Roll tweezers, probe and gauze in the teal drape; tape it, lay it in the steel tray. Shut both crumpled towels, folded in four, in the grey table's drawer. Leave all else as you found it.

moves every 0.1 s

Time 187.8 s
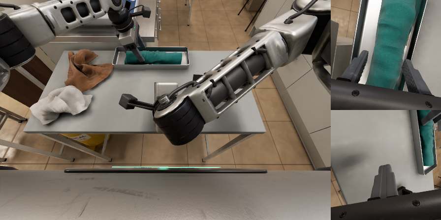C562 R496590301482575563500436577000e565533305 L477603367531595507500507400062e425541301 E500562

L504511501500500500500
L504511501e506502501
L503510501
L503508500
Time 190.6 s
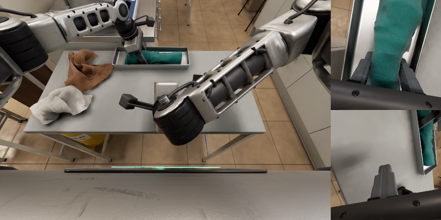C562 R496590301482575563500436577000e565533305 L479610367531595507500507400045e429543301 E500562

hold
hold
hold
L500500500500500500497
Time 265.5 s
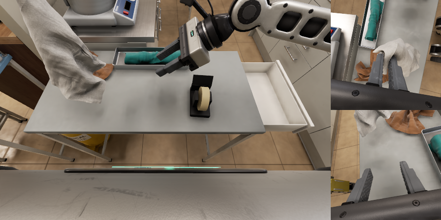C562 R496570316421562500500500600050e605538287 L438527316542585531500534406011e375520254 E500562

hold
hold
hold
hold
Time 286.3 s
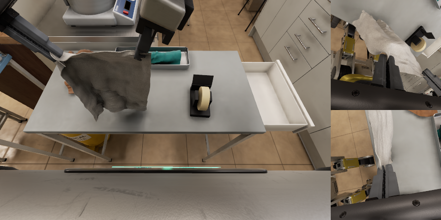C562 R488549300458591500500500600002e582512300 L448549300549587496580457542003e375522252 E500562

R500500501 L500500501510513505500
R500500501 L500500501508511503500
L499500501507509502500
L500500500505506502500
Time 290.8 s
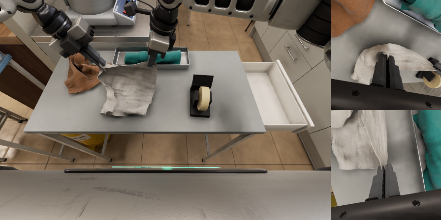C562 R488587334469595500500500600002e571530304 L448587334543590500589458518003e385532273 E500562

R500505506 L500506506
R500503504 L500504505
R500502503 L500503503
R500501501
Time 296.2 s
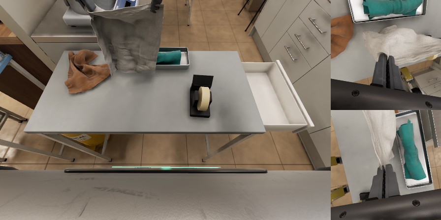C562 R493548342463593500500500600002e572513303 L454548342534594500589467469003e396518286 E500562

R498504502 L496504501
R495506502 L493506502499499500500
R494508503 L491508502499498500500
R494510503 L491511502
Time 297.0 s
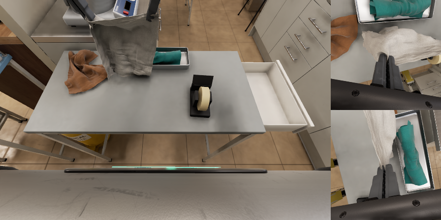C562 R490555344463593500500500600002e569517304 L450555344534594500591467474003e394521284 E500562

R515511499 L512511498498495501500
R517509498 L515510497498495501500
R517507496500499500500 L514508496498495500500
R516507494 L513507494499495500500
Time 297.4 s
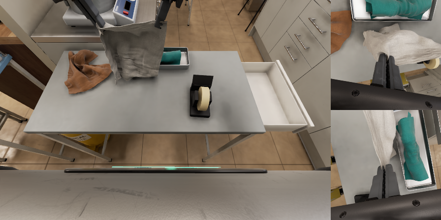C562 R495559343463593500500500600002e576520303 L456558343534594499592466480003e396522286 E500562

R515507492500500500500 L513507492499495500500
R513506491 L512507490498495500500
R512507490 L510507489498496501500
R510508488e515501494 L508508488498496501500e497500498
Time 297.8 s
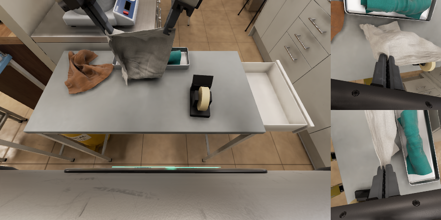C562 R502562339462593500499500600002e583522301 L462561339534594500593466488003e396523286 E500562

R508508487 L507509486498495500500e495501496
R506508486 L504509486498495500500e494500494
R504510486 L503510486498496500500e493503494
R504510487 L502510486498496500500e494505494
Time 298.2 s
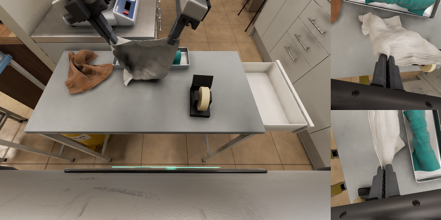C562 R505565333462593500499500600002e588522299 L464565333534594500594466495003e394524284 E500562

R503508489 L502509488499496500500e494504495
R501507490 L501507490499497500500e495501494
R501505492 L500505492499498500500e496501497
R501504494 L500504494e497502497
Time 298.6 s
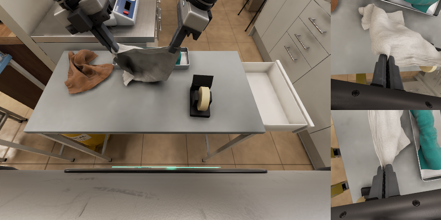C562 R505568329462593500500500600002e591524298 L465568329534594500594466500003e392525282 E500562

R501502497 L500503496499499500500
R500501499
hold
L499501500
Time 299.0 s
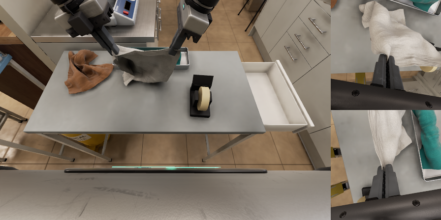C562 R505569328463593500500500600002e591524297 L465569328534594500594466501003e392525282 E500562

hold
R500500500500500500540
R501500500500500500540
R500500500500500500526
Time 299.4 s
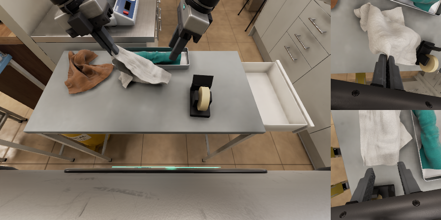C562 R506569328463593500500500600042e591524297 L465569328534594500594466501003e392525282 E500562

hold
hold
hold
hold
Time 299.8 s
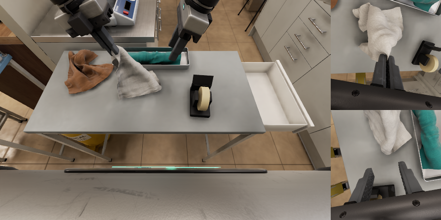C562 R505569328463593500500500600046e591524297 L465569328534594500594466501003e391525282 E500562

hold
hold
R501498500 L500498500500499500500
R502496500500500501500 L500495500
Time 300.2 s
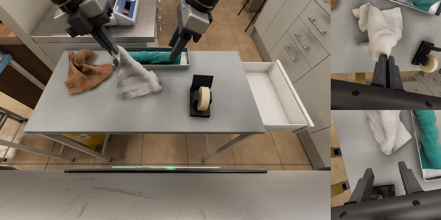C562 R506568328462593500500500600046e591524297 L465568328534594500594466502003e392525282 E500562

R504494499 L500491500500498500500
R505492499500500501500 L500488500500496500500
R506489499500500502500 L498483500499494500500
R508486499500500503500 L497479500499494499500
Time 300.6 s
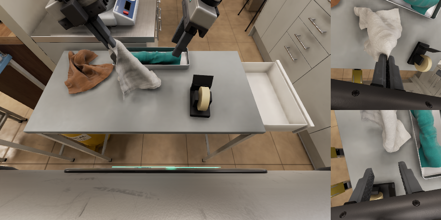C562 R508564328460592500500500600046e594523296 L464562328534594501594466508003e391523281 E500562

R509485498500500504500 L496477499499493499500
R507486497500500504500 L495476498499491500500
R505489496500500504500 L494475499499491500500
R504493496500500504500 L494476499498491500500
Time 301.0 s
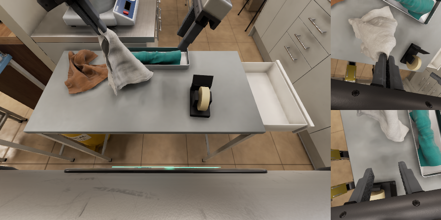C562 R511559326454589500500500600046e598523293 L462551327534594504592466521003e390519280 E500562

R501497495500500505500 L493477498498489499500
R499499495500500506500 L492477497497487498500
R498501494500500507500 L489478496497485497500e493491490
R498502492499499508500 L487478496497485497500e492490488
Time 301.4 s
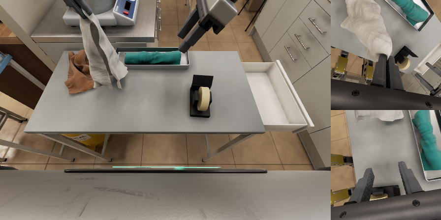C562 R511559324446584500500500600046e602525290 L458541326536593508584464541003e388516277 E500562

R497502491500500508500 L486480494497485498500
R497504491500500508500 L485481494496485498500
R497504490500500508500 L484483493496485497500
R496504491500500508500 L484484493497485497500
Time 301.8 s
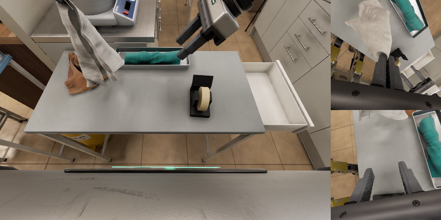C562 R509560320436577500500500600046e607530286 L451533323538592512570463561003e384513271 E500562

R495505491500500508500 L485486494497485498500
R494505492500500508500 L485488494496485497500
R491506492500500508500 L485490494495485496500
R488508492500500509500 L484490493495486496500
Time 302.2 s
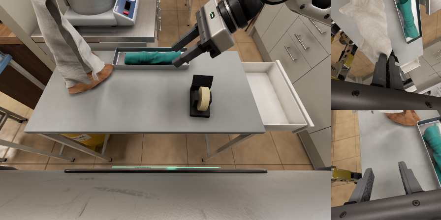C562 R506563316427568500500500600046e609535283 L444528320539591515553465577003e381513265 E500562

R485509492500500509500 L484491493496486497500
R483509492500500508500e498510500 L484492494496486497500
R482510492500500508500e497508501 L485494494496487497500
R483510493500500507500e496511501 L486495495497488497500
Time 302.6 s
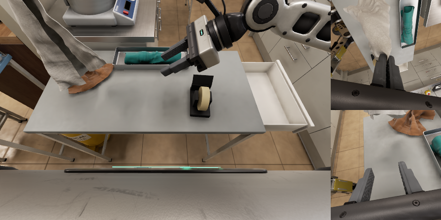C562 R499566313419559500500500600046e609539283 L438524317540590517536467587003e378513260 E500562

R487508495500500505500 L490496496497491498500
R490505496500500504500 L492498497498493498500
R493504497500500503500 L495499498499495499500
R495503498500500502500 L497500498499497500500
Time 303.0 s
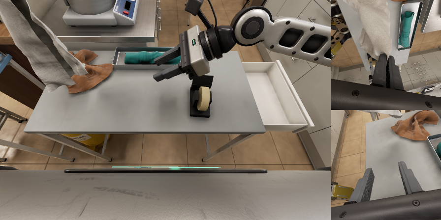C562 R494569311415553500500500600046e607543283 L434523316541589519524469592003e377514256 E500562

L498500499
hold
hold
hold
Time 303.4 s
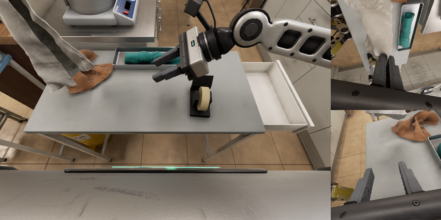C562 R494569311415553500500500600046e607544283 L434523316540589519523470592003e377514256 E500562

hold
hold
hold
hold
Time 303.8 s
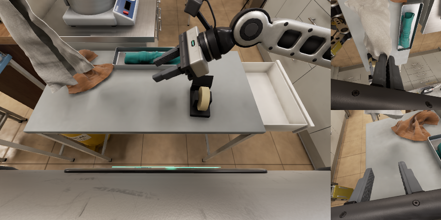C562 R494569311415553500500500600046e607544283 L434523316540589519524470592003e377514256 E500562

hold
hold
hold
hold
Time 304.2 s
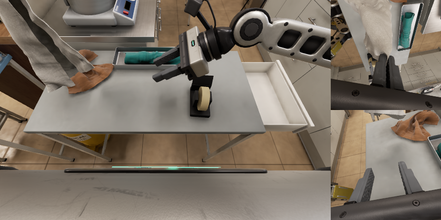C562 R494569311415553500500500600046e607544283 L434523316540589519524470592003e377514256 E500562

hold
hold
hold
hold
